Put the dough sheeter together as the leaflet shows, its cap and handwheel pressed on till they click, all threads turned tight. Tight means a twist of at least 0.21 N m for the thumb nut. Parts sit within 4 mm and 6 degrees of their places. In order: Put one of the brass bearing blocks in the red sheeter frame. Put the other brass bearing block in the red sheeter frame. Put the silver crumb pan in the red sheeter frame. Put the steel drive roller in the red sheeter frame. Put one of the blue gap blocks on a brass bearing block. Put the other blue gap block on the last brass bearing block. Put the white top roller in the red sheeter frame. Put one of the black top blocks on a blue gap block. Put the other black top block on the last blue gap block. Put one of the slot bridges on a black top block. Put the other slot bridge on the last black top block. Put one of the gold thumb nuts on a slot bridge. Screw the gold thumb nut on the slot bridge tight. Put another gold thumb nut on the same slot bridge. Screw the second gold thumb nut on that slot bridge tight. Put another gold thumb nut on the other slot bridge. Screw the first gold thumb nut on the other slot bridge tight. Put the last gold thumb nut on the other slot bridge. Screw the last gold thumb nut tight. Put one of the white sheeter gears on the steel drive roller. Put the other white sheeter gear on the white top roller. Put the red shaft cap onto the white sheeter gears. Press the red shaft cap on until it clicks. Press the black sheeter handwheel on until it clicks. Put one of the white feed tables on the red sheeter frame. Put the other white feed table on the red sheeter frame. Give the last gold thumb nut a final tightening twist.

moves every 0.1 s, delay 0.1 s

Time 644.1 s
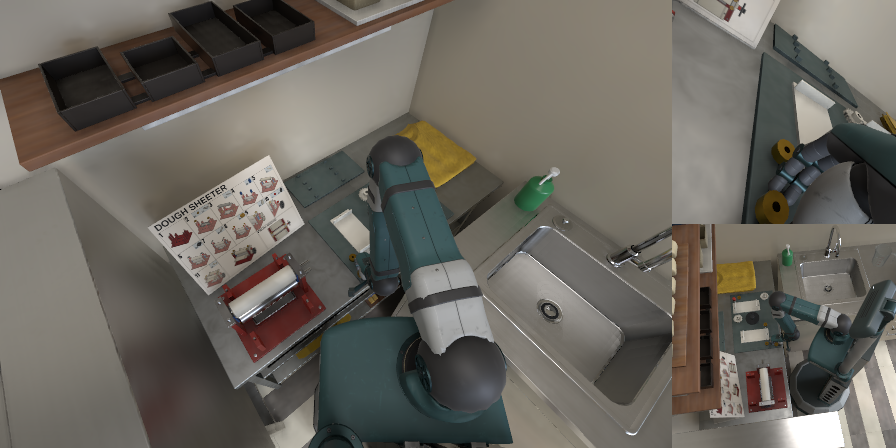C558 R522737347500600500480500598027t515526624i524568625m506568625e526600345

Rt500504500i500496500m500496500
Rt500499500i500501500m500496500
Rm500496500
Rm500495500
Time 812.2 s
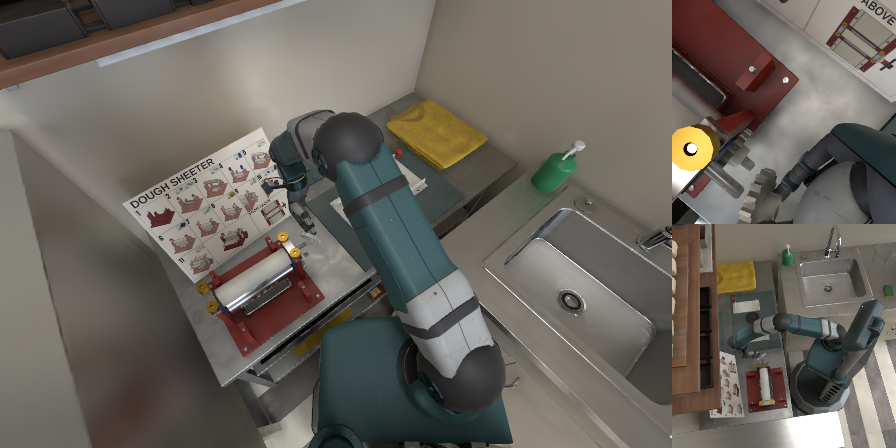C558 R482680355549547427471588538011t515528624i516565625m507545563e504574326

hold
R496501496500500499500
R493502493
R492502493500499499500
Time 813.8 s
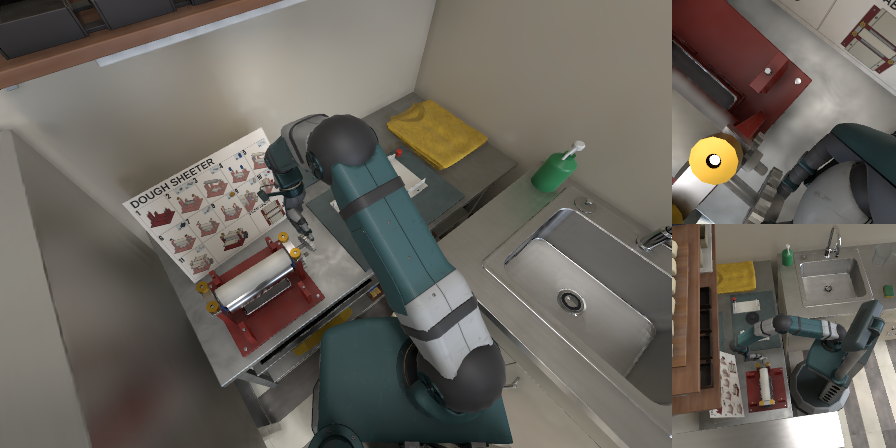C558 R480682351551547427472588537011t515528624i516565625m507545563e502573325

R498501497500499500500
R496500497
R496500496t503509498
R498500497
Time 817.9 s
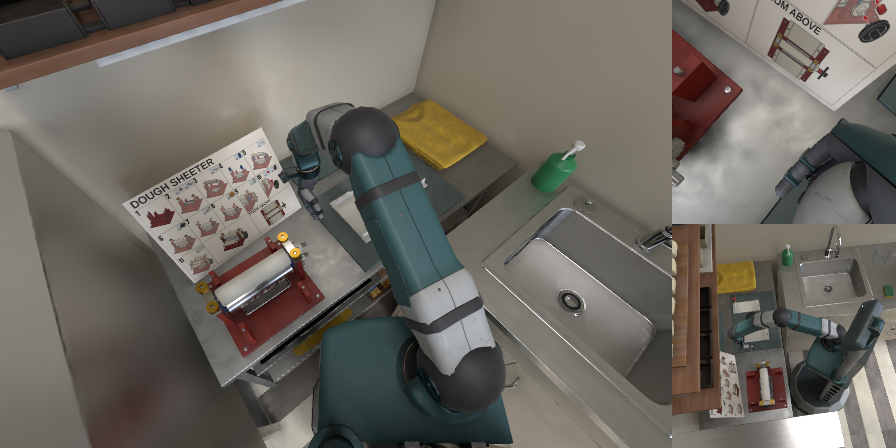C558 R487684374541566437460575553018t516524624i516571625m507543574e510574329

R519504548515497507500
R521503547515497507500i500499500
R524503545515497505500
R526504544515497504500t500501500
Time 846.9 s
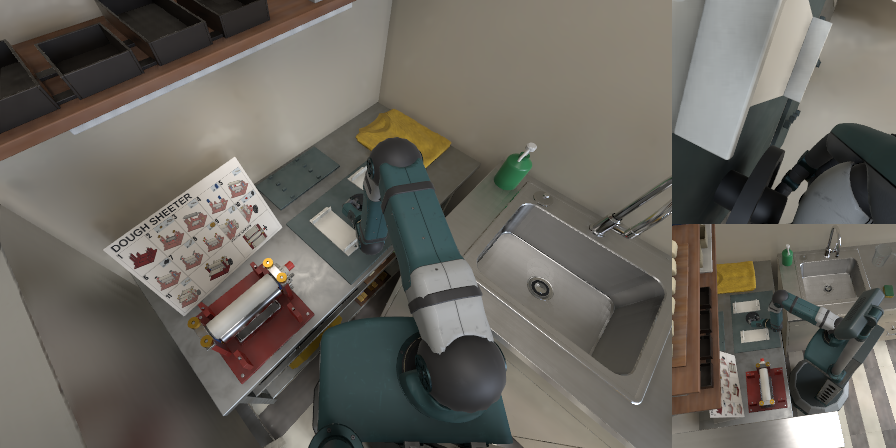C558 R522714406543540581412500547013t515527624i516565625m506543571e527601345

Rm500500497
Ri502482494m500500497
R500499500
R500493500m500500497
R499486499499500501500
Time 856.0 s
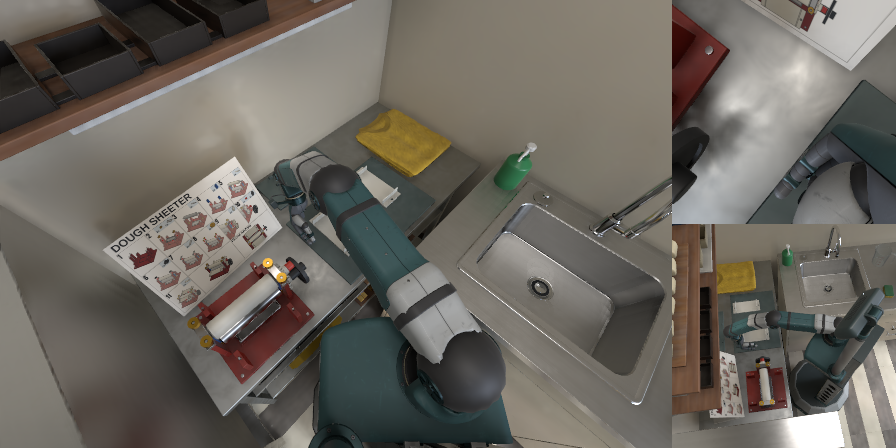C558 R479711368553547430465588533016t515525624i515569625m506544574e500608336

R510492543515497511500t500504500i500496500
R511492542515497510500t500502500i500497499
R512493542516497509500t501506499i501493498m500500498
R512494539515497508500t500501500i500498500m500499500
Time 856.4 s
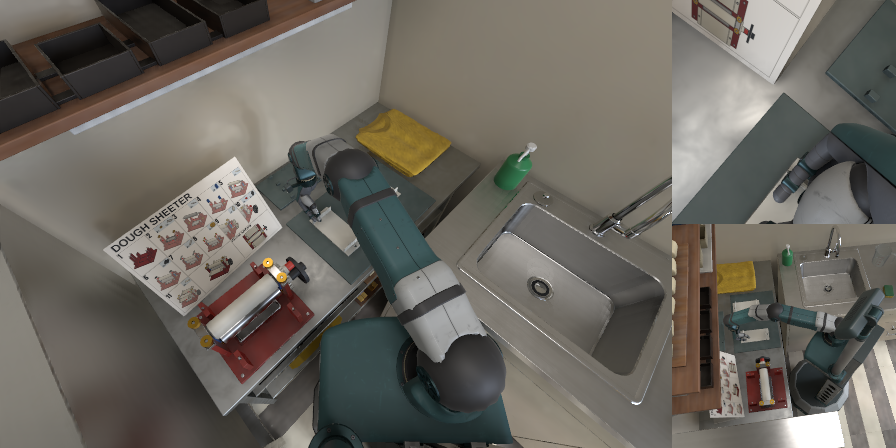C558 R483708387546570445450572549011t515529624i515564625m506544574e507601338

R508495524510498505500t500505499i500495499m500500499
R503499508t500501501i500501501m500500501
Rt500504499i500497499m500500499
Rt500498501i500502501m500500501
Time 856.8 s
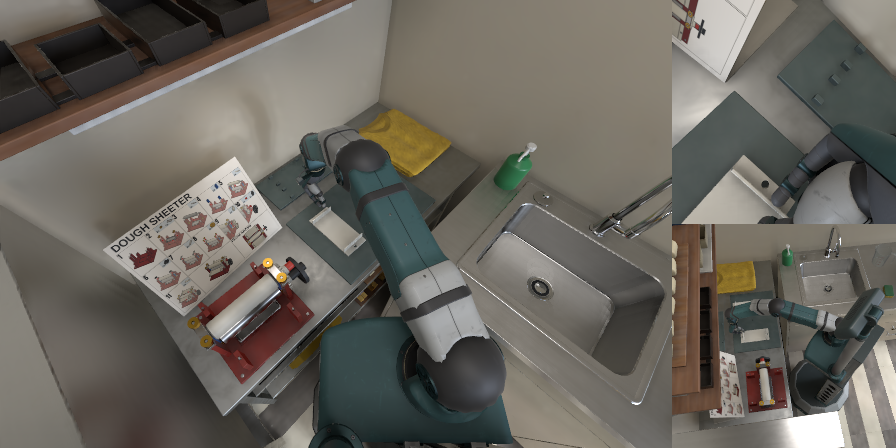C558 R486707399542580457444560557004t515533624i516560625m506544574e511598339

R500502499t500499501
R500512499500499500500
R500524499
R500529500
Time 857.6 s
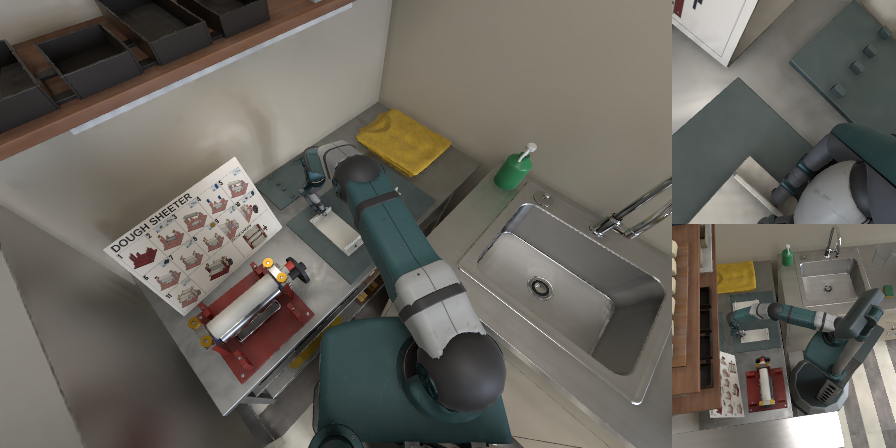C558 R486720398542580457444560557006t515532625i516562626m506543574e511608341

hold
Rt500507499i500495500
hold
Rt500506500i501495500
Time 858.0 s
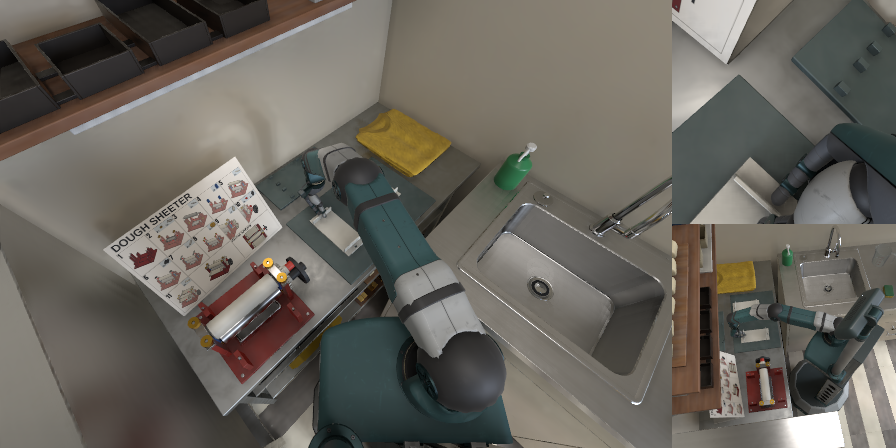C558 R486721398542580457444560557004t515533625i516560626m506543574e511610341

Rt500504498i501496498m500500499
R500501500t501510496i502490496m500500497
Rt501515494i502486494
Ri502486495m500500497
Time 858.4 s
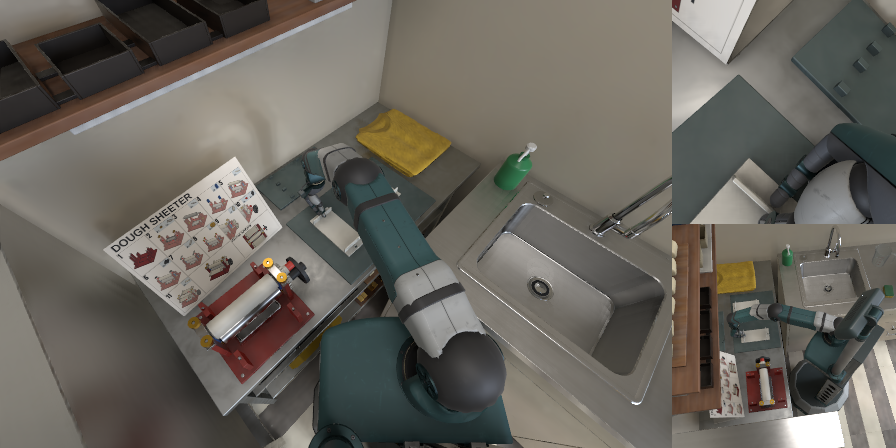C558 R486721398542580457444560557001t515535624i516559625m506544573e511610341

Rm500500497
Rm500500497
Rt502515495m500500497
hold
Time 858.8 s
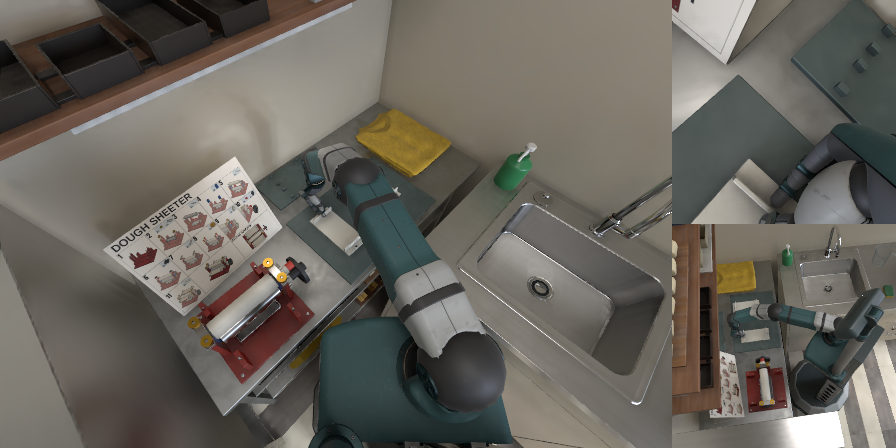C558 R486721399542580458444560557001t515535624i516558625m507544569e510610341

Rm500500497
hold
R501500500m500500497
hold
Rm500501497
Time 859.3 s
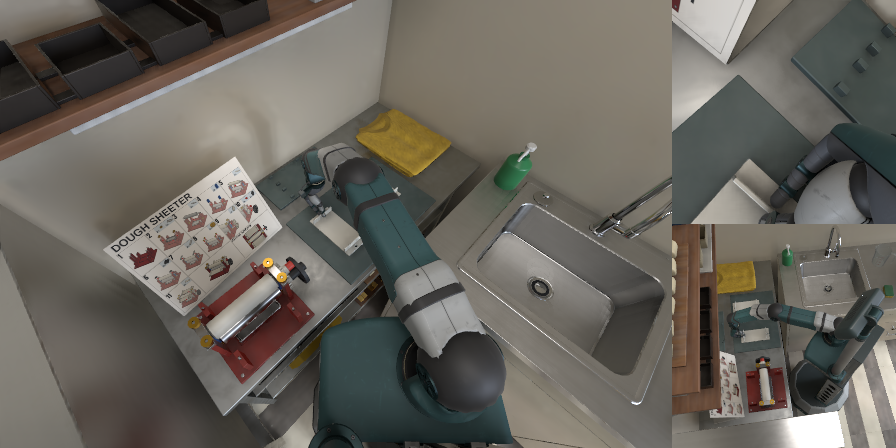C558 R486721399542580458444560557001t515535624i516558625m507544565e511610341

hold
hold
R501492499
R501481499500500500500
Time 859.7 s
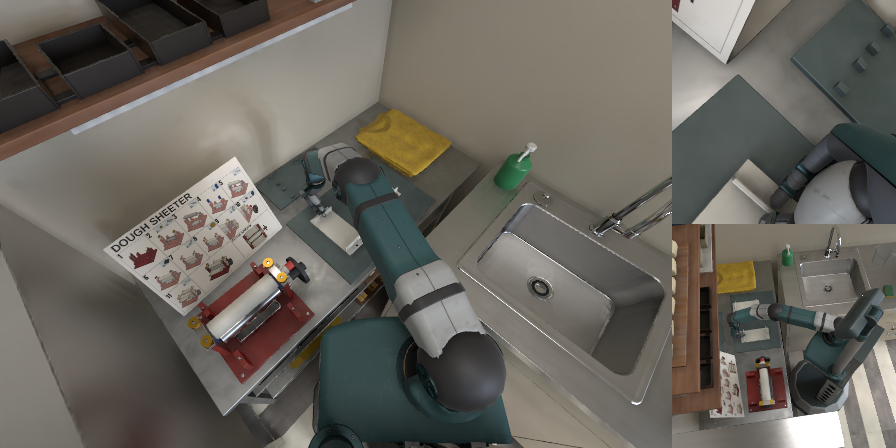C558 R486721399542580458444560557001t515535624i516558625m507545563e511610341

R500464500
R499450500
R495444499500498500500
R489446496499496500500
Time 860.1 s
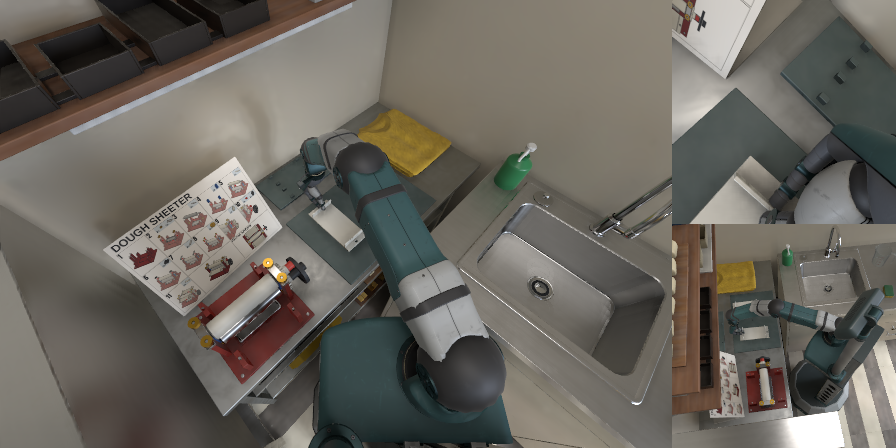C558 R486707398542581458443559557000t516537624i516556625m507545563e511597339

R473458491499490499500
R458472488499485499500
R449485485499482499500
R447493483499481499500
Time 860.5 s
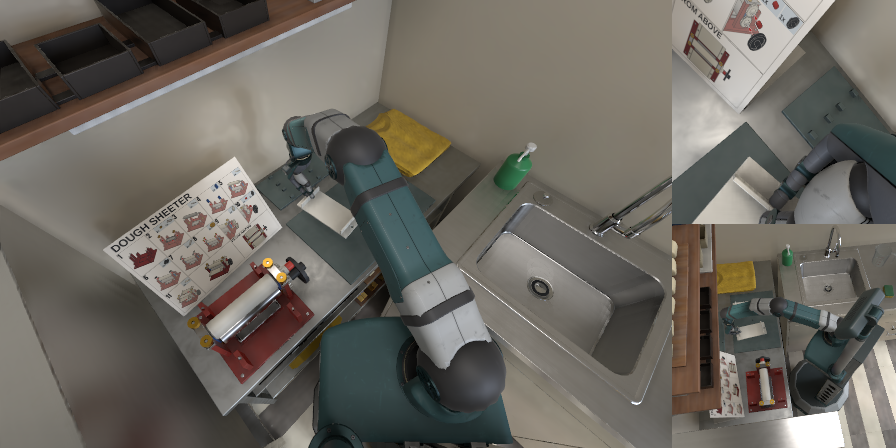C558 R475689395548581465436559549000t516537624i516556625m507545563e506586334

R447498480499481500500
R448500477500481500500
R449500473500481500500
R452499469499481500500
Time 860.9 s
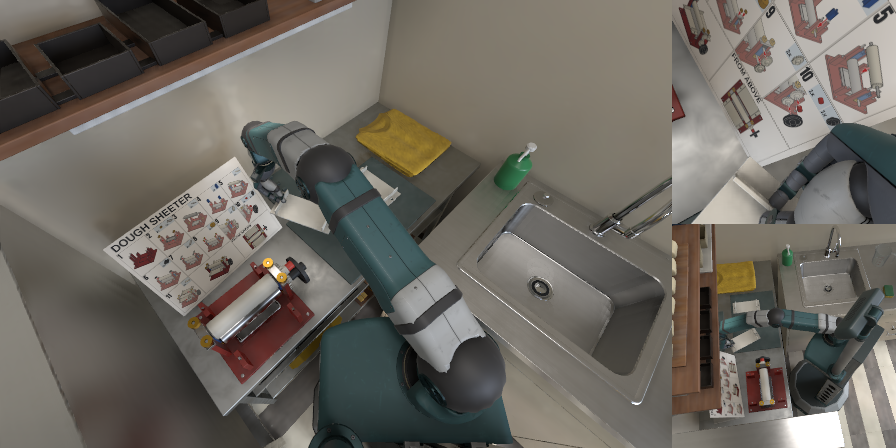C558 R453687387556580480425560528000t516537624i516556625m507545563e495592328

R455499466500481500500
R458500463500481500500
R461499459499481499500
R463499457499481499500
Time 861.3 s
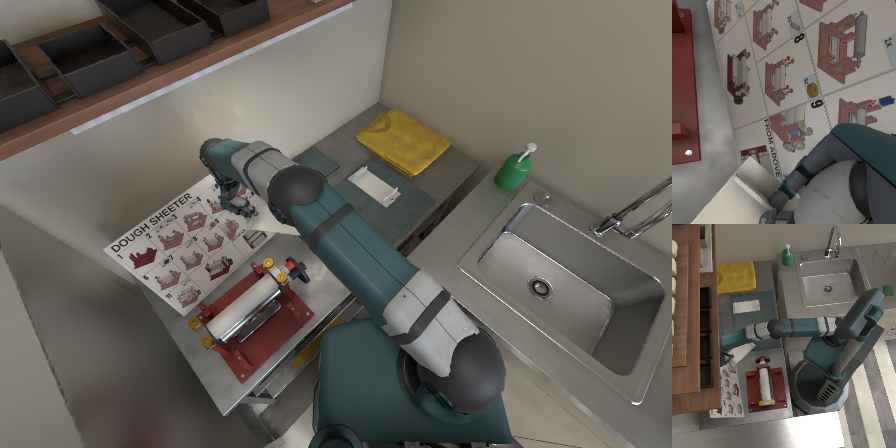C558 R433687373560580497420560505000t516537624i516556625m507545563e484595320

R466499454500481500500
R470500452500481500500
R475499450500481500500
R478499448500480500500
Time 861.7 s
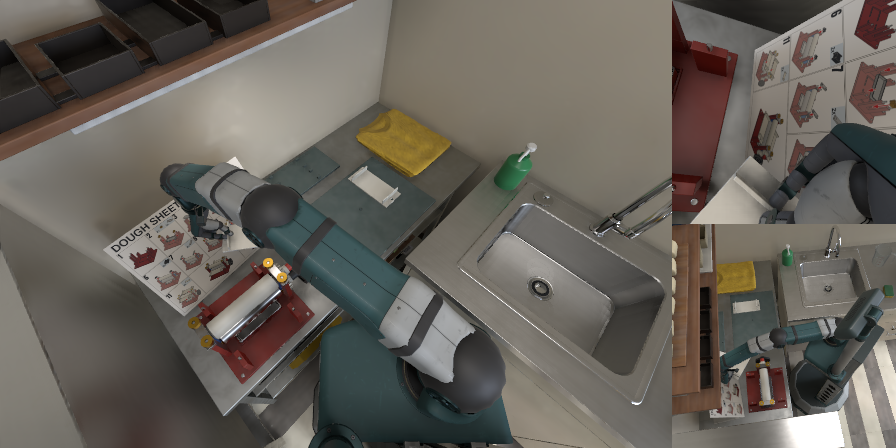C558 R418687354559580514422560481000t516537624i516556625m507545563e476593309

R482499446500480499500
R485500445499481499500
R487500444500481499500
R489503447500482500500
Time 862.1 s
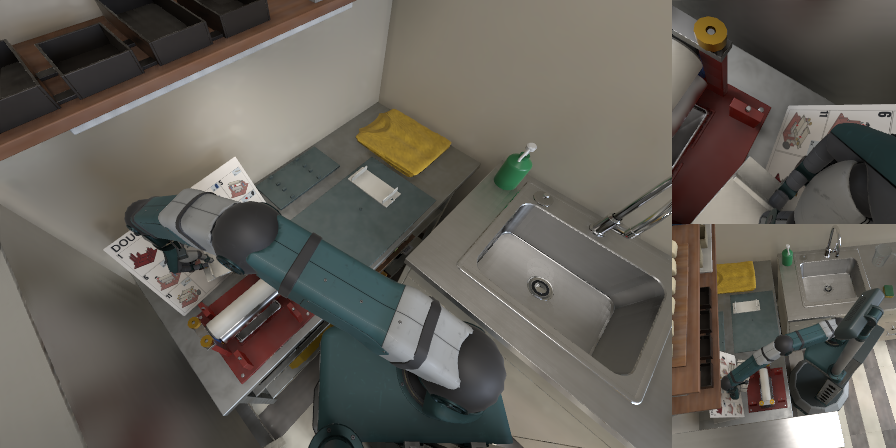C558 R409687331552580531432561459000t516537624i516556625m507545563e470587297

R492515458500486500500
R494524473500490499500
R497519487
R499506497500499500500
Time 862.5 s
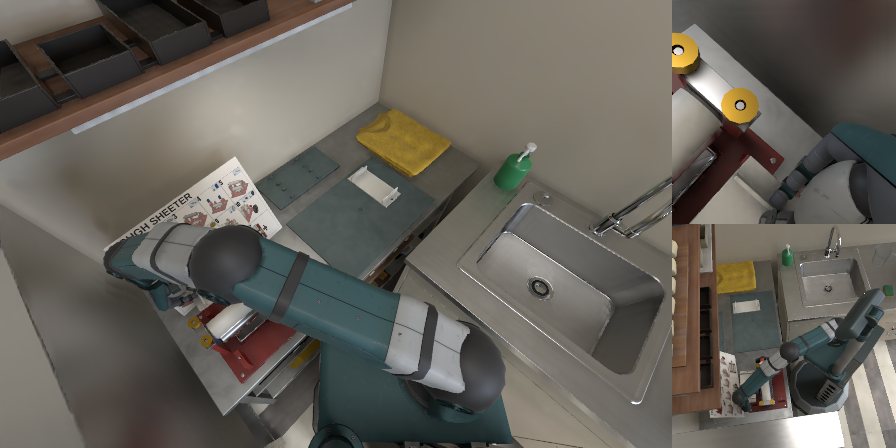C558 R404693314544580541443561445000t516537624i516556625m507545563e466587288

hold
R501499500
R501500499
R504501497500500498500
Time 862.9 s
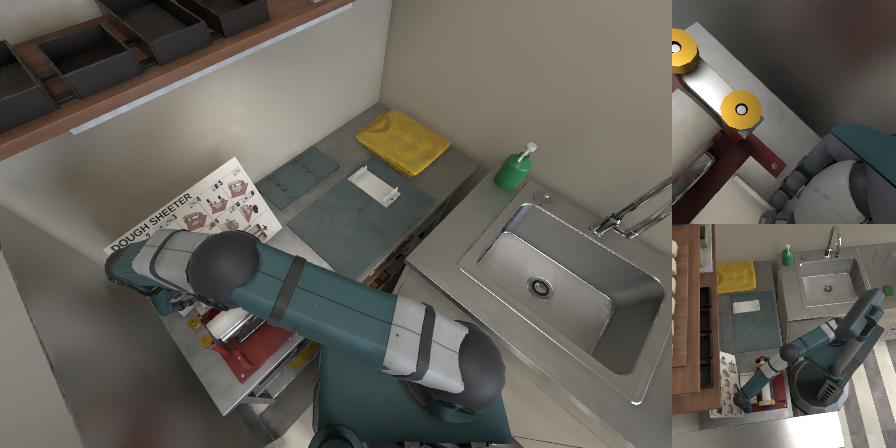C558 R404695313544580542443560444000t516537624i516556625m507545563e466588287

R507501494499500497500
R507502494
R505503495500501498500
R503504497
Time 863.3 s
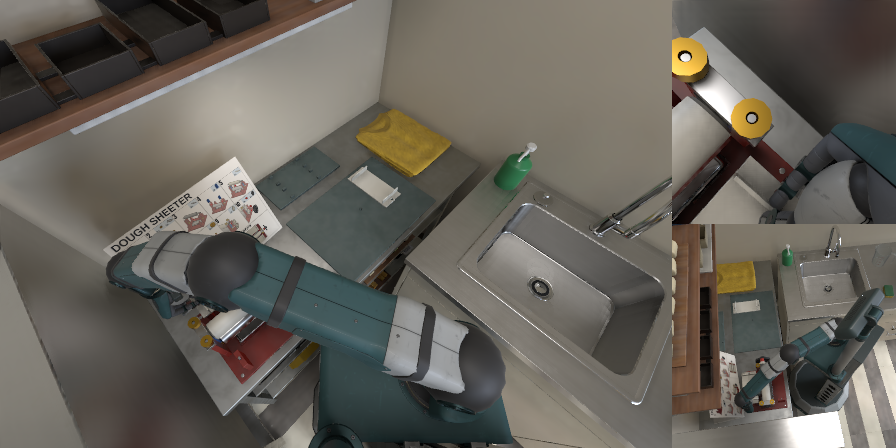C558 R406696311546579541445561444000t516537624i516556625m507545563e466587286

R501505499500500499500
R500506499
R500506499t502514495i501490496
R500505499
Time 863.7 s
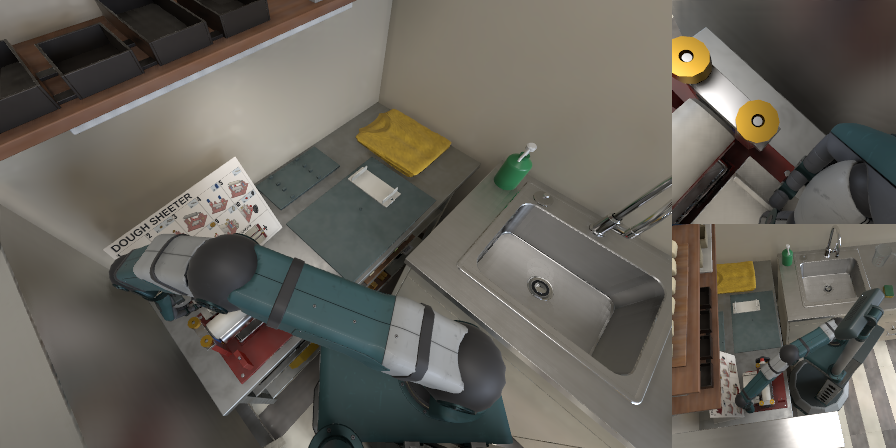C558 R407698310547578540445562444000t516537624i516556625m507545563e465589286

R500505500
R500505500
R500505500
hold
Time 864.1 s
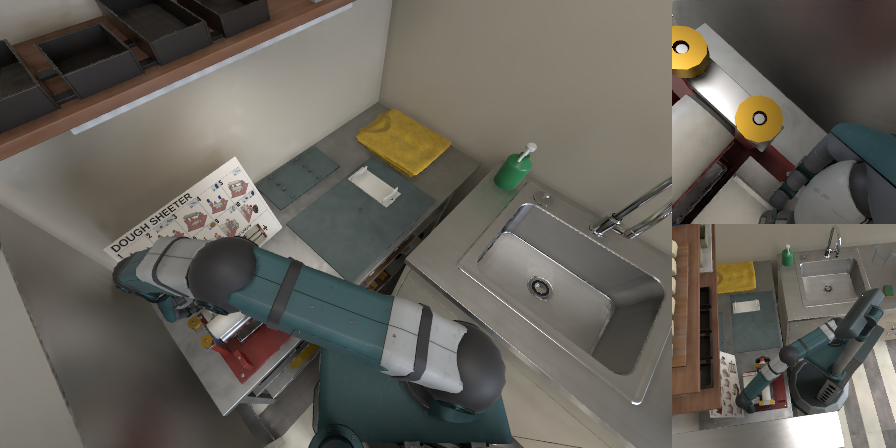C558 R407701310547578540445562444000t516537624i516556624m507545563e465591286

hold
hold
R501500499
Rt501510497i501493498
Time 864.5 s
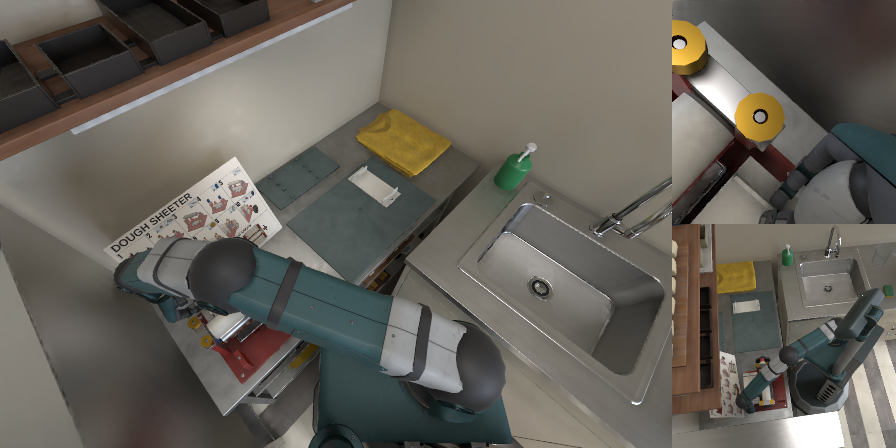C558 R407702310547578540445562444000t516537624i516556624m507545563e465591286

Rt500504499i500497499
R500499500t500499500i500501500
Rt500497500i500503500
hold
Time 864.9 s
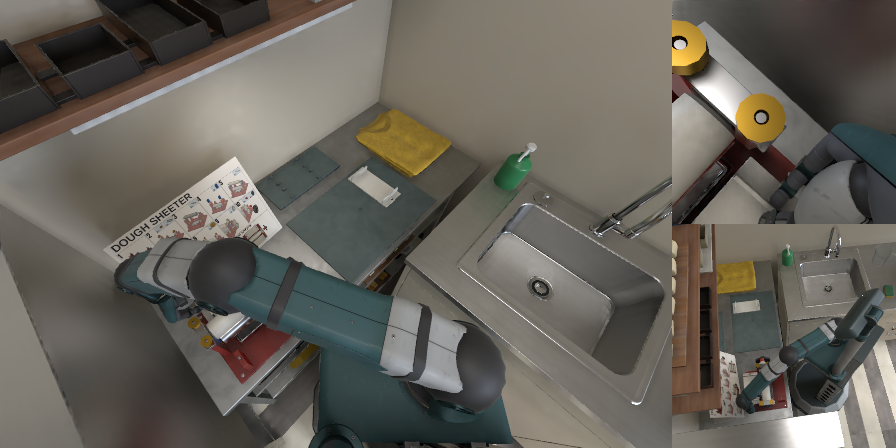C558 R407702310547578540445562444000t516536624i516558625m507545563e465591286

hold
Rt500498500m500500501
R501495500t500498500m500499505
R501490500i500502500m500499504
R500482500m500499507
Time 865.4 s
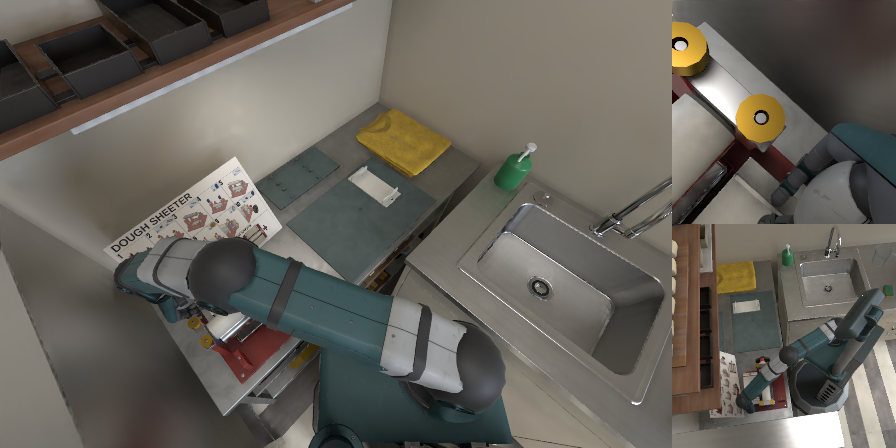C558 R407701310547578540445562444004t515533624i516560625m507544564e465591286

R500475500t500499500i499501500
R501470500m499501504
R501471500m499500502
R500482500m500500502
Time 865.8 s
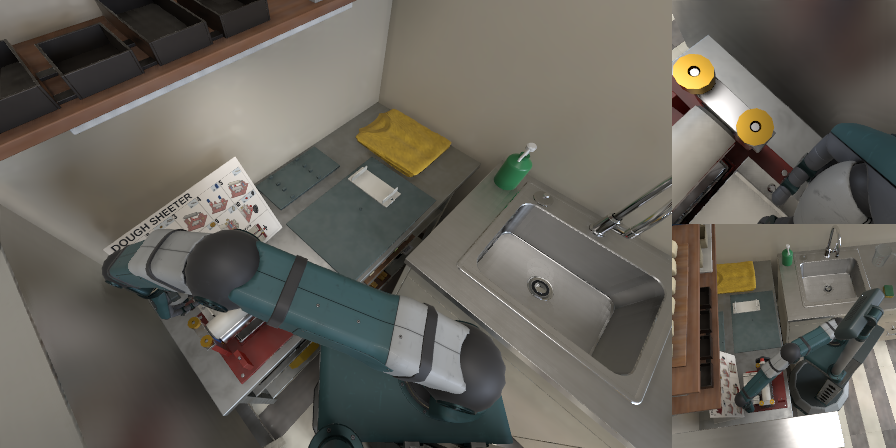C558 R407691310547578541445562444006t515532624i515561625m507544571e467584286

Rm500500502
Rm500500502
hold
R502500503500502500500
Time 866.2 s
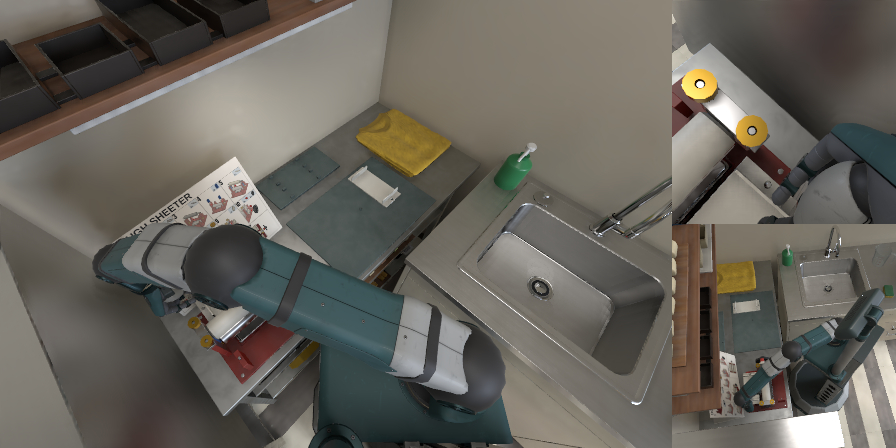C558 R407686310547578540445562444006t515532624i515561625m506544573e468581285

R508502518500514500500
R513504534501526500500
R516505543501532500500
R517505543501532499500
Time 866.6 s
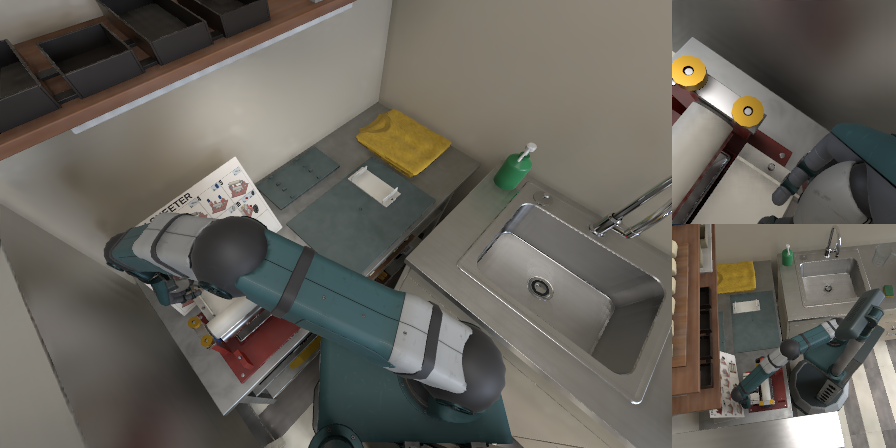C558 R410687317555578531435563456006t515532624i515561625m506543574e469582290

R518505542501532499500
R518504542501532500500
R519504542501532500500
R521505542501532499500
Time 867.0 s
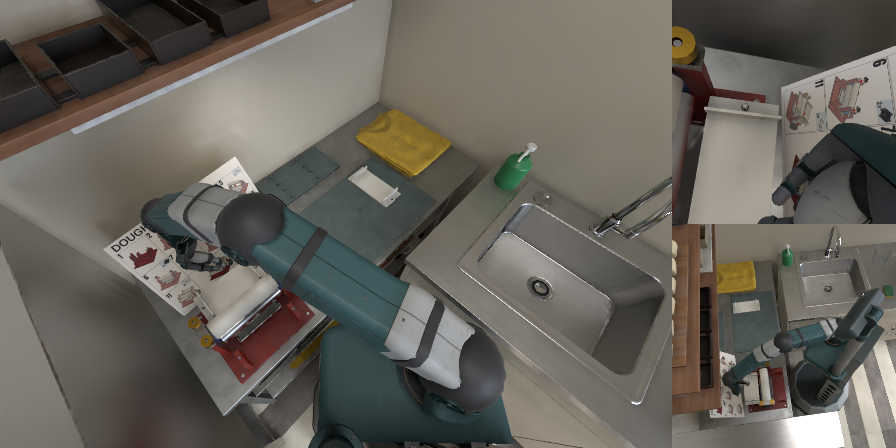C558 R418689335564577502423564493006t515532624i515561625m506543574e474586302

R522505540501532499500
R524505539501532500500
R526505539501532500500
R528504538501532500500
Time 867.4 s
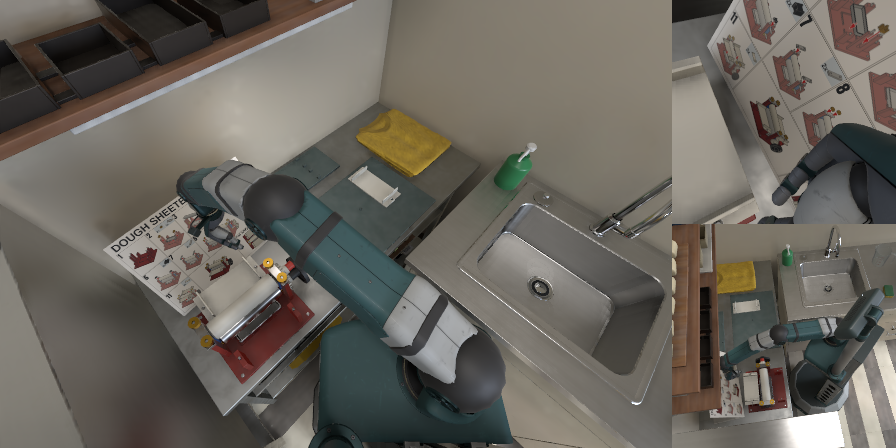C558 R428692351558576472430564531006t515532624i515561625m506543574e480589313

R529504537501532499500
R530505536501532499500
R532505534501532499500
R534505534501532499500
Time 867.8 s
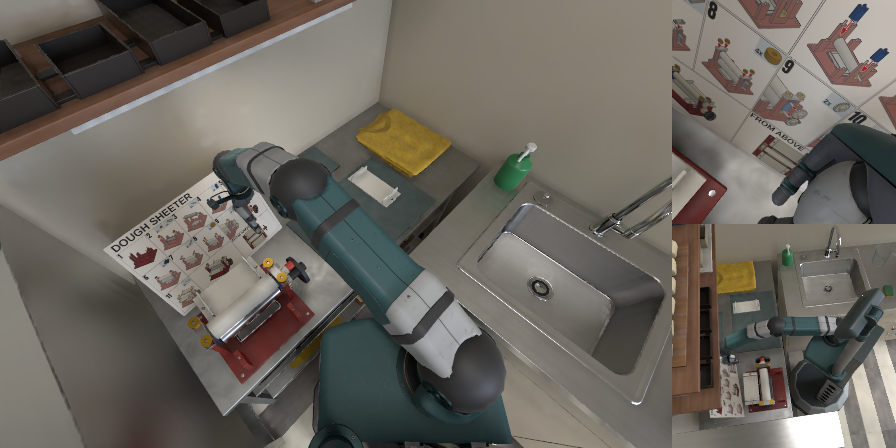C558 R440694367540576449454565561006t515532624i515561625m506543574e488591322

R535505533501532499500
R535505531501532499500
R537504530501532499500
R538504528501532499500
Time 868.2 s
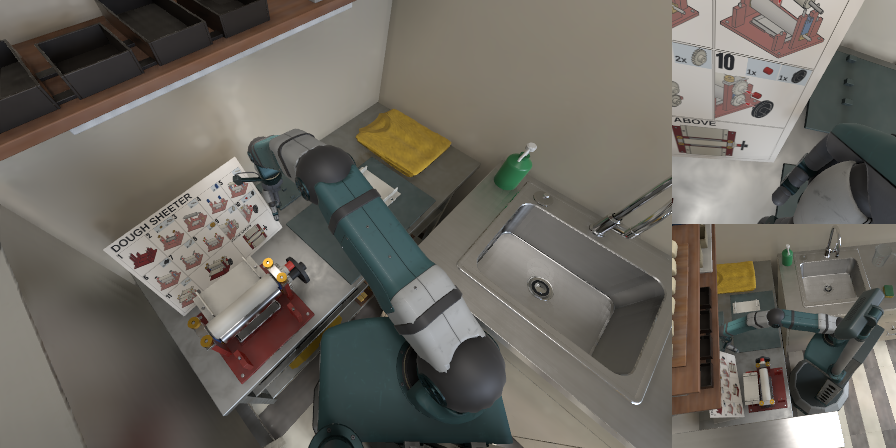C558 R454696381512577437489564576006t515532624i515561625m506543574e497591330

R539504527501532499500
R540505526501532499500
R542505524501532499500
R543505522501532499500
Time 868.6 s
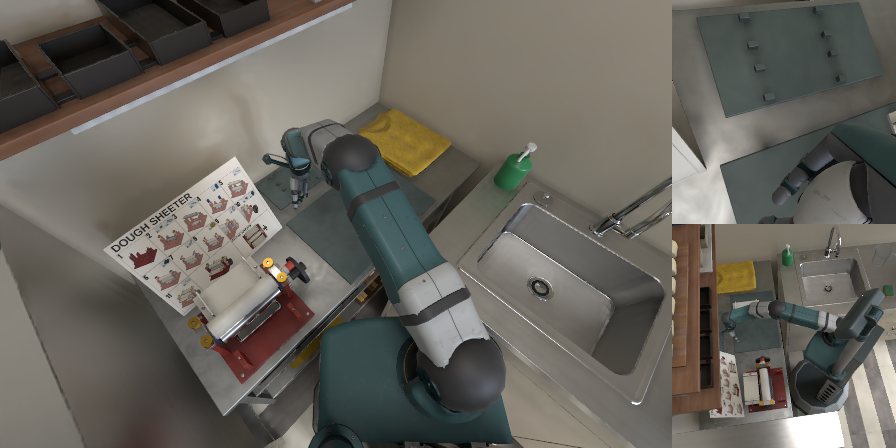C558 R470698393482577439528563572006t515532624i515561625m506543574e507591336

R543505520501532499500
R544505519500532499500
R545505518500532499500
R545505517500532499500
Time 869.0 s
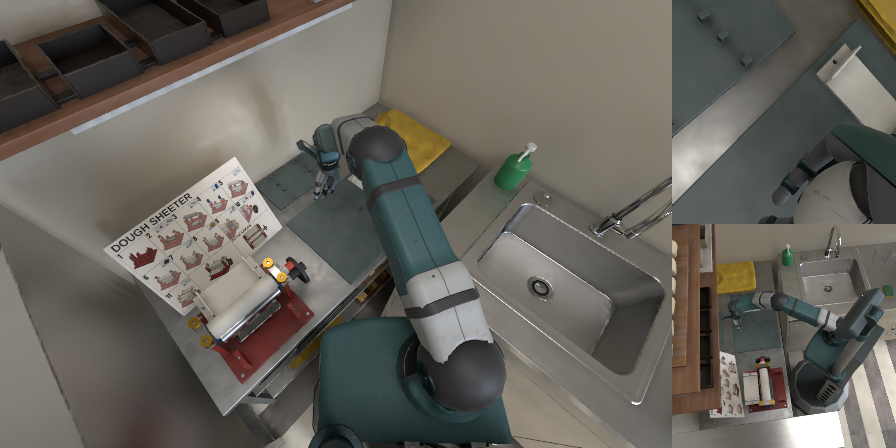C558 R488700403457578455560562551006t515532624i515561625m506543574e518590340

R546504515500532499500
R546505513500532499500
R546505511501532499500
R547505509501532499500
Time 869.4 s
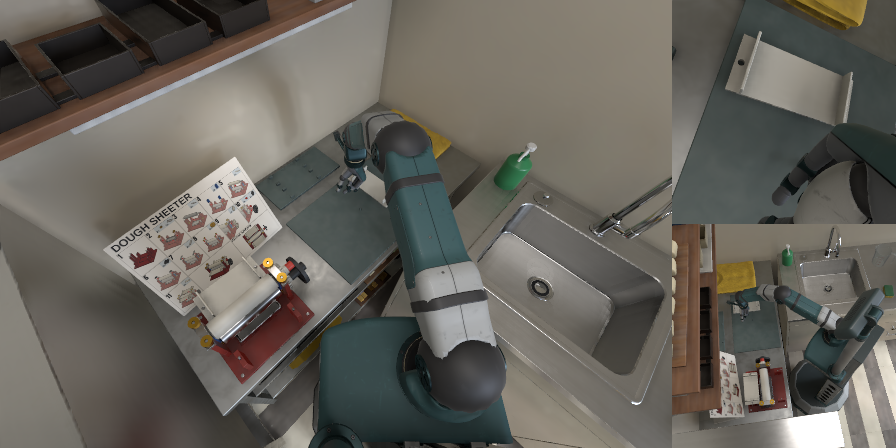C558 R508702411443579481578560516006t515532624i515561625m506543574e529590343

R548504508500533499500
R548505507500533499500
R548505506500532499500
R548505505500532499500
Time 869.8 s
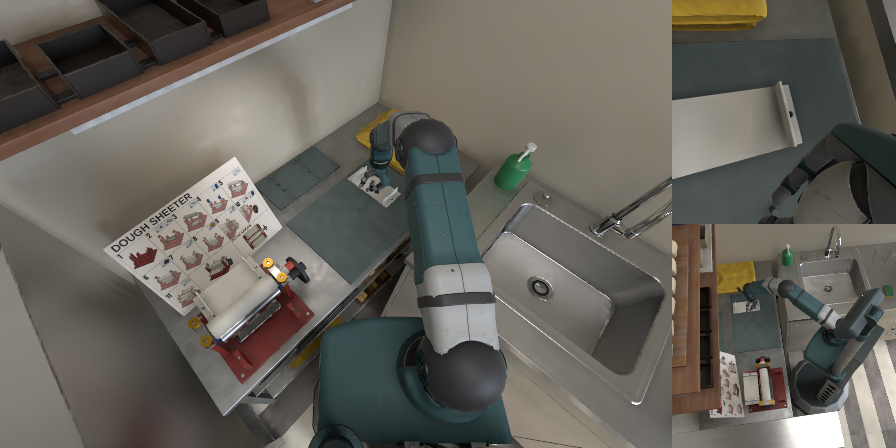C558 R529705416442581511578559477006t515532624i515561625m506543574e539590344

R548505506500532499500
R544505506500530499500
R528503504500519499500
hold
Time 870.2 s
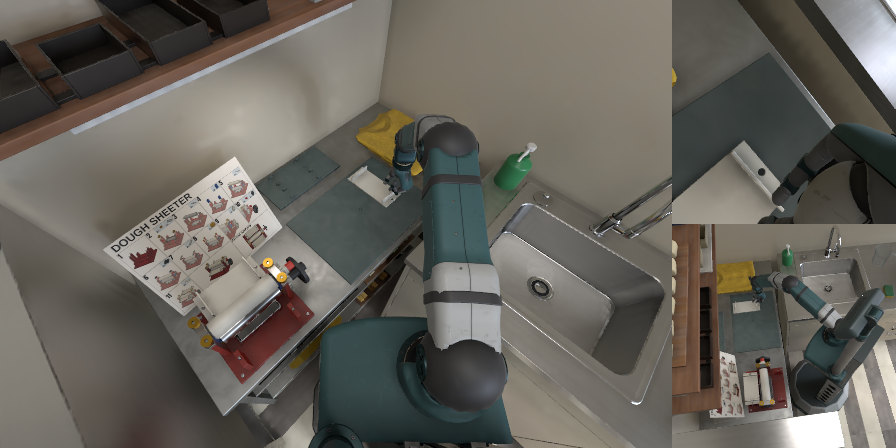C558 R550707420455582536560558444006t515532624i515561625m506543574e549593344

hold
hold
hold
hold
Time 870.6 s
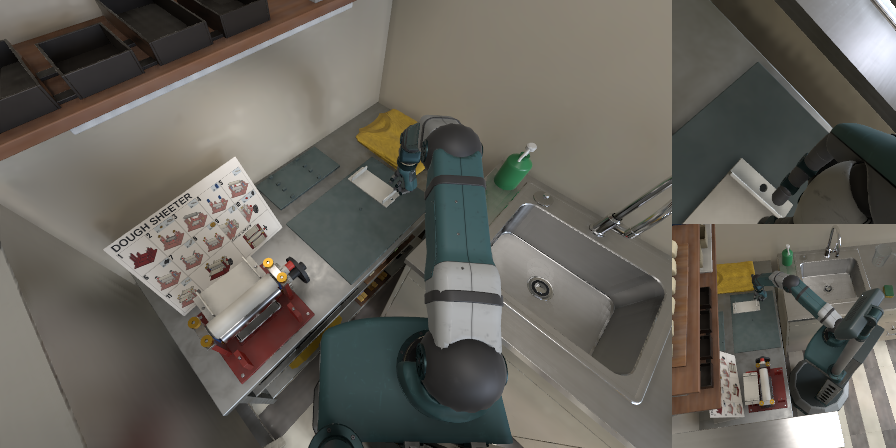C558 R552707420457582538556557441006t515532624i515561625m506543574e550593345

R500513500
R499526500
R499529500i500501500
R499525500
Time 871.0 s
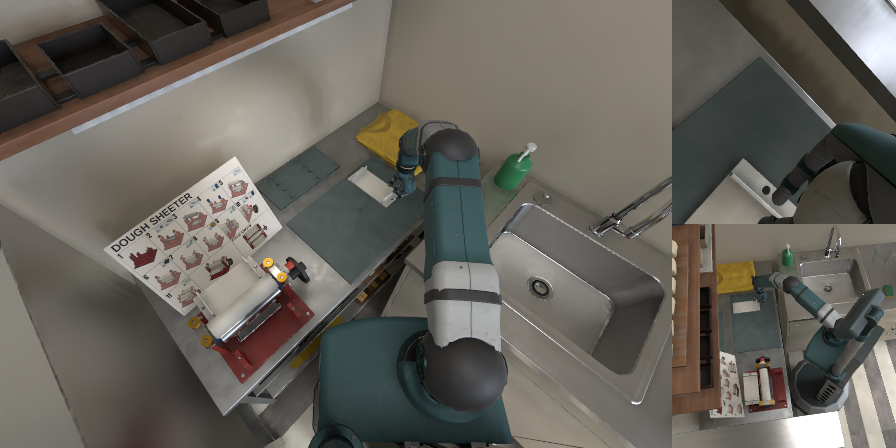C558 R552713420457582538557557441006t515532624i515561625m506543574e550598346

R500517499
R500511499
R500506500
hold
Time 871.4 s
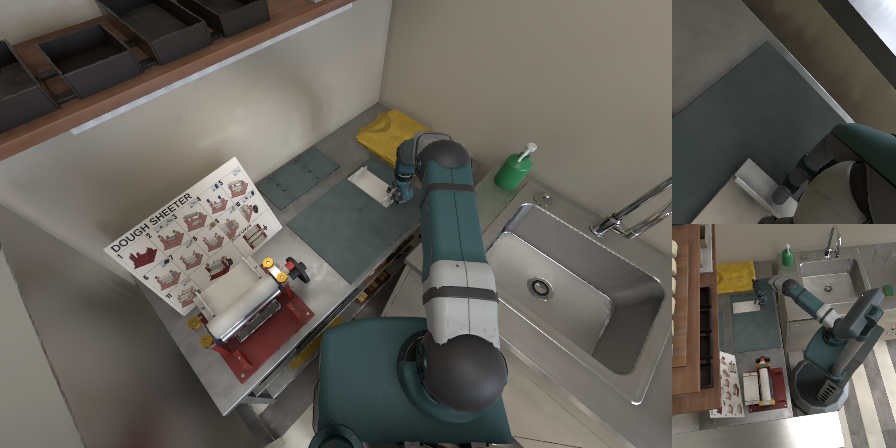C558 R552721420457582538557557441006t515532624i516562625m506543574e550604347

Ri500501501
Rt500504500i500498501
hold
Rt500504500i500496500
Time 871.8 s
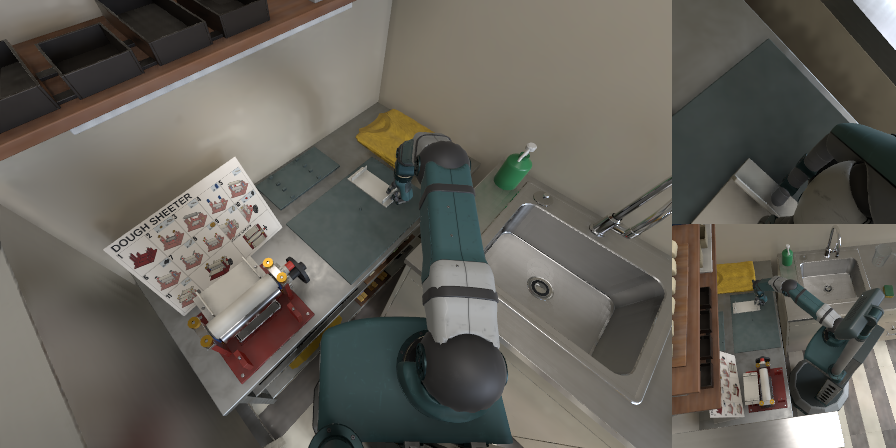C558 R552721420457582538557557441003t515534624i516560625m506543574e550605347

Rt500499500i501495500
Rt499500500i500497500
Rt500506498i500495498m500500499
Rt501512497i502490496m500500497
Rt502516495i503487494
